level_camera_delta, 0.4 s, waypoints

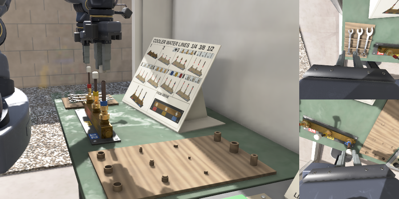R -131 136 887, 0 100 -1, 73 0 -68, 21. L -263 182 1326, 0 100 0, 34 0 -94, 24. Base. Camera 1131, 0 26 97, 100 -1 0

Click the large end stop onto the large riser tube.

R500525501500500500495 L500500500500500500500 B500500500
